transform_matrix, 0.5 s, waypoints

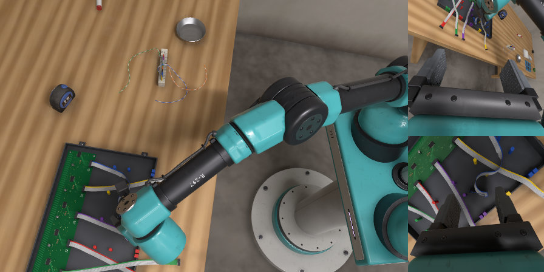R 789 71 90, 41 -45 -79, -73 -68 2, 61. L 460 312 271, 77 -47 -44, -21 -83 52, 94. Camera 712 246 1010, -13 -37 -92, -99 8 10
right matrix: 0.550 -0.730 0.406 0.789 -0.572 -0.684 -0.453 0.071 0.609 0.017 -0.793 0.090; gripper: 0.061
left matrix: 0.606 -0.214 0.766 0.460 0.302 -0.829 -0.471 0.312 0.736 0.517 -0.437 0.271; gripper: 0.094

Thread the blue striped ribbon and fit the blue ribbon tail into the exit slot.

right matrix: 0.419 -0.803 0.424 0.809 -0.642 -0.592 -0.488 0.093 0.642 -0.068 -0.763 0.081
left matrix: 0.606 -0.216 0.766 0.460 0.302 -0.828 -0.472 0.312 0.736 0.517 -0.436 0.271
